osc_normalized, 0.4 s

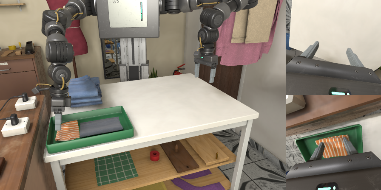R 680 -239 868, 13 -14 -98, -94 -33 -7, 61. L 368 398 950, 0 0 -100, -83 -56 0, 90. Base. Camera 1400 148 1313, -91 -6 -41, -5 100 -2

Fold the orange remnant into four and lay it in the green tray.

[-0.080, 0.032, 0.174, 0.051, -0.137, 0.000, -0.27, 0.000, 0.000, 0.000, 0.000, 0.000, 0.000, -0.63, 0.000, 0.000, 0.000]
